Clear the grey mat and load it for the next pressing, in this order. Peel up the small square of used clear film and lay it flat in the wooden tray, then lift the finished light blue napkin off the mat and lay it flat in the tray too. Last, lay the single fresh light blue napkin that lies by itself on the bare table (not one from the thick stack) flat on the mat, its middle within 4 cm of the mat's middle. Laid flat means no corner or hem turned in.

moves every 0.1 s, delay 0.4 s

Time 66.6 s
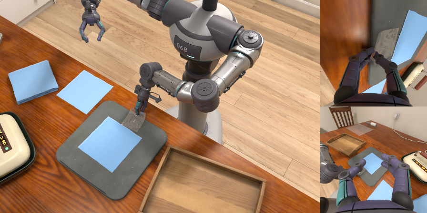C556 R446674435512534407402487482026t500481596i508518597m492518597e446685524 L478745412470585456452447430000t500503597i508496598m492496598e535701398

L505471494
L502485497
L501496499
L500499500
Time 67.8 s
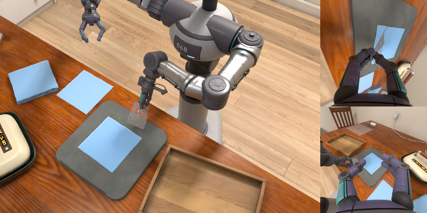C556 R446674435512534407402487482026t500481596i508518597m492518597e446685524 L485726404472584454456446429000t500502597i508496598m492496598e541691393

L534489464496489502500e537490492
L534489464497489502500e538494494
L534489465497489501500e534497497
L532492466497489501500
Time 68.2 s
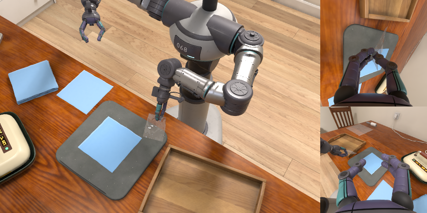C556 R446674435512534407402487482026t500481596i508518597m492518597e446685524 L499721389479581445469441425000t500502597i508496598m492496598e555688387

L529498469497490501500
L526503472498492500500
L524507473500493500500
L524510474500493500500
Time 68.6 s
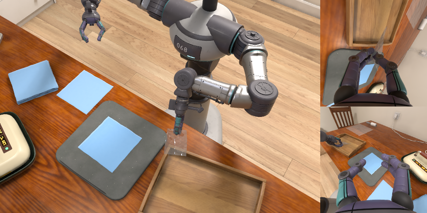C556 R446674435512534407402487482026t500481596i508518597m492518597e446685524 L514716373487577438484436425000t500502597i508496598m492496598e572685384

L524511474500493500500
L524511474500493500500
L524511474500493500500
L524511474499493500500
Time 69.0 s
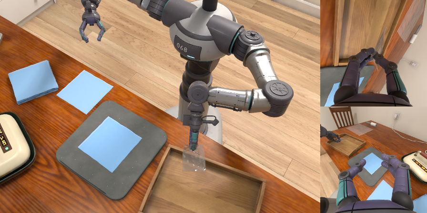C556 R446674435512534407402487482026t500481596i508518597m492518597e446685524 L526718360494576435494435424000t500502597i508496598m492496598e583686384

L524511474499493500500
L523511474500493500500
L523511474500494500500
L524511474500494500500
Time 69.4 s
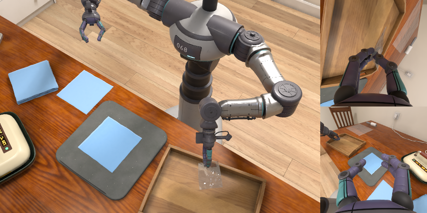C556 R446674435512534407402487482026t500481596i508518597m492518597e446685524 L537723348501576435502435424000t500502597i508496598m492496598e590689386

L523511475500493500500
L520512478500494500500
L515514484500496500500
L510516490500497500500
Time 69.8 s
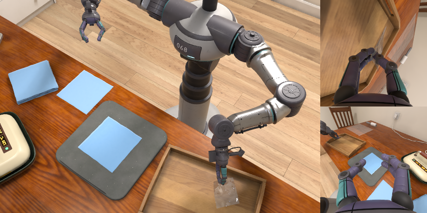C556 R446674435512534407402487482026t500481596i508518597m492518597e446685524 L547728337508576435510435425000t500502597i508496598m492496598e594691387

L504518496
L501518500e497510499
L500517501
L500515502
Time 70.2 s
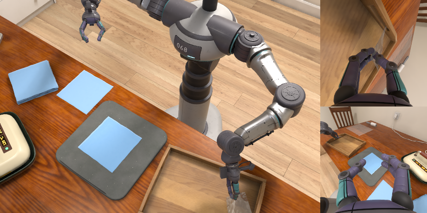C556 R446674435512534407402487482026t500481596i508518597m492518597e446685524 L555735328513576436516435426000t500502597i508496598m492496598e595693387

L500514503
L500511502
L500505501
hold
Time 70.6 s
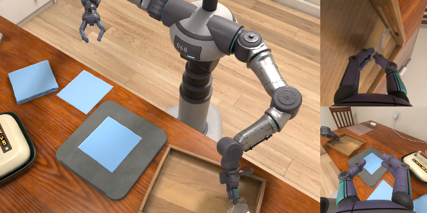C556 R446674435512534407402487482026t500481596i508518597m492518597e446685524 L556742328513576436516435426000t500502597i508496598m492496598e594696387

L500500501
hold
L499500501
L496500505
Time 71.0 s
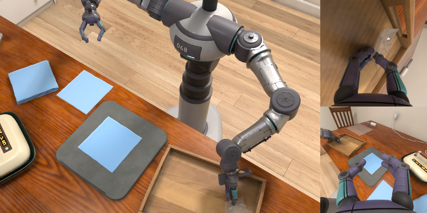C556 R446674435512534407402487482026t500481596i508518597m492518597e446685524 L556746328513576436516435426000t500502597i508496598m492496598e594698387

L493499509
L492499510
L493500508
L495500505
L497499503t500496498i500503498m500503498
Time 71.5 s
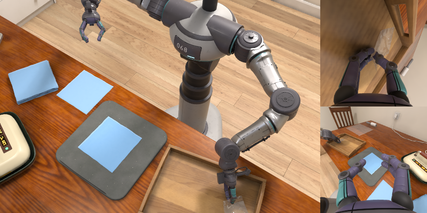C556 R446674435512534407402487482026t500481596i508518597m492518597e446685524 L555746330513576436516435426000t500502597i508496598m492496598e593698387

Lt500503499i500497499m500498499
Lt500512499i500490499m500490499
Lt500516499i500486499m500487499
Lm500488500
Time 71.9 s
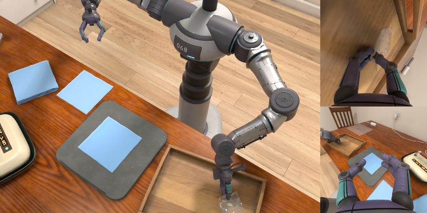C556 R446674435512534407402487482026t500481596i508518597m492518597e446685524 L552746333513576436516435426000t500502597i508496598m492496598e593698387

Li500492500
Li500493501m500493501
Li500492501m500492501
Lt500501500i500492501m500492501
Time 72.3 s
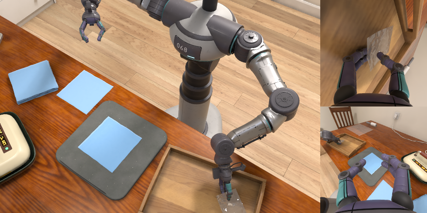C556 R446674435512534407402487482026t500481596i508518597m492518597e446685524 L552746333513576436516435426014t500514596i508488596m492488596e593698387

Li500491501m500491501
Li500491502m500490501
Li500490502m500490501
L500501500i500490502m500490501
Li500489501m500489501
L500500501i500489501
Lm500490501
L500501504i500490501m500491501
L499501510m500491502
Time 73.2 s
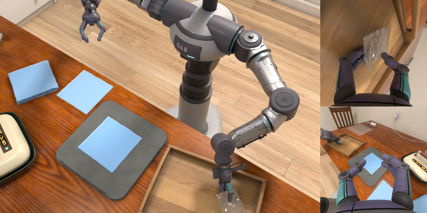C556 R446674435512534407402487482026t500481596i508518597m492518597e446685524 L552745333513576436516435426023t500519596i508484596m492484596e593697386

L497499516i500491502m500492502
L496496519
L497490518
L498480514i500497500m500497500
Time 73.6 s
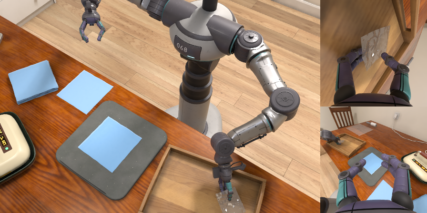C556 R446674435512534407402487482026t500481596i508518597m492518597e446685524 L552745334513576436516435426026t500519596i508482596m492481596e593697387

L498472509i500505499m500505499
L499469504i500508499m500507499
L500473501i500507499m500507499
L500486500
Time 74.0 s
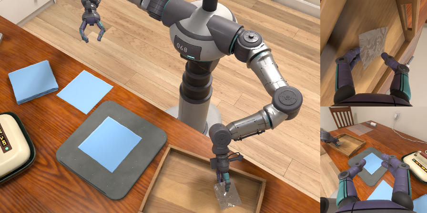C556 R446674435512534407402487482026t500481596i508518597m492518597e446685524 L550743341513576436516435426033t500519596i508474598m492475598e595696387

hold
hold
L491499505500505500500
L481499511500510499500
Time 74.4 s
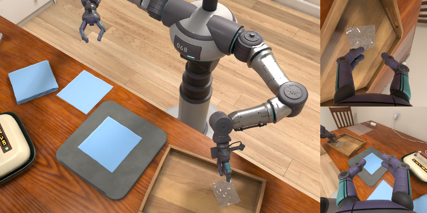C556 R446674435512534407402487482026t500481596i508518597m492518597e446685524 L550730343513576436516435426028t500519596i508480597m492480597e597692388

L474500514501513499500
L470500516501515500500
L468500517501517500500e487503495
L468500517501517500500
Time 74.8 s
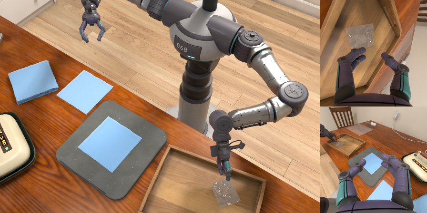C556 R446674435512534407402487482026t500481596i508518597m492518597e446685524 L548729344511576436514435425026t500519596i508481597m492482597e596691388

L469500517501517500500
L469499517501517500500
L468499517501516500500
L468499516501516500500
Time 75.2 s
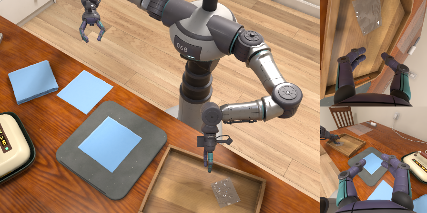C556 R446674435512534407402487482026t500481596i508518597m492518597e446685524 L535729351497577436496436423026t500519596i508481597m492482597e591692386

L468500516501517499500
L468500517501517499500
L468499517500517500500
L467500517500516500500
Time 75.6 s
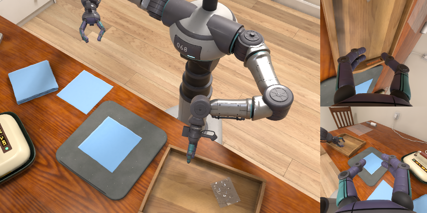C556 R446674435512534407402487482026t500481596i508518597m492518597e446685524 L520729359481578440476437426026t500519596i508481597m492482597e584691384

L464502519501515500500
L460504521501513500500e469507502
L458507522501510500500e463508506
L457509522500507500500
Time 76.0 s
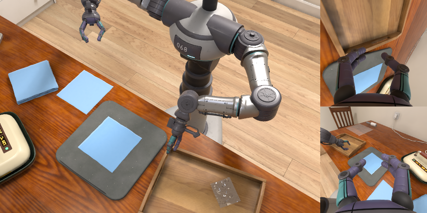C556 R446674435512534407402487482026t500481596i508518597m492518597e446685524 L506729366467578447457438434026t500519596i508481597m492482597e575691383

L458510523500506500500
L459510522500505501500
L461509520500504501500
L465508519500504500500
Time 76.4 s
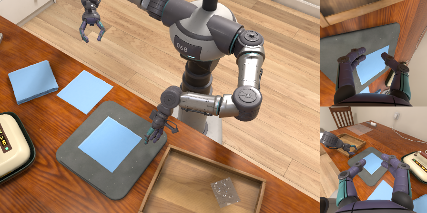C556 R446674435512534407402487482026t500481596i508518597m492518597e446685524 L488731375458579456445439443026t500519596i508481597m492482597e561693385

L472507515500503500500
L480505511500502500500
L489502506
hold
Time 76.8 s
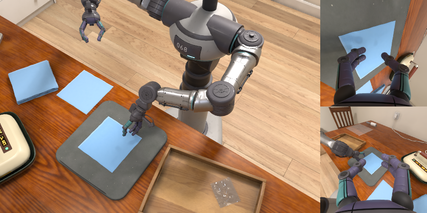C556 R446674435512534407402487482026t500481596i508518597m492518597e446685524 L470736385454579459441439447026t500519596i508481597m492482597e544695392

hold
hold
hold
L500507500
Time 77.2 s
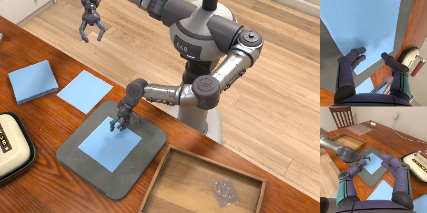C556 R446674435512534407402487482026t500481596i508518597m492518597e446685524 L460738390453579461439439450026t500519596i508481597m492482597e535697398

L499514499500501501500
L499514499
L500512500
L500507500
hold
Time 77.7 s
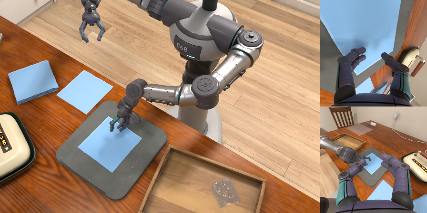C556 R446674435512534407402487482026t500481596i508518597m492518597e446685524 L460739390453579461439439449026t500519596i508481597m492482597e535697398

hold
L500501500m500498501
L502501502i500498501
L506501505i500497501
